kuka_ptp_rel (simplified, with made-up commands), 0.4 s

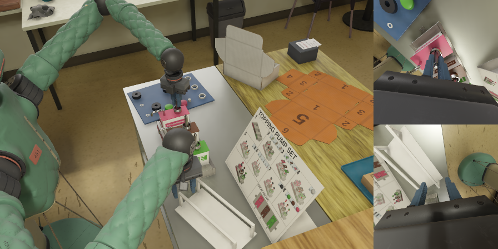R joints 119 61 -108 120 -74 90 -43, 640 -300 200, 0 0 -100, -99 -17 0, 46. L joints 119 46 -113 116 107 -80 117, 682 176 165, 0 0 -100, 79 -61 0, 11. Torso joints 519. Camera 597 -959 1082, 8 73 -68, 99 -16 -6

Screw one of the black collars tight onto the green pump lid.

R: PTP_REL {A1 0.14, A2 0.29, A3 0.05, A4 0.40, A5 -0.05, A6 0.01, A7 0.14}
L: PTP_REL {A1 0.46, A2 0.23, A3 0.39, A4 0.40, A5 0.22, A6 -0.38, A7 0.25}
L: GRIP(25.5)
SET_torso({t1 0.9})
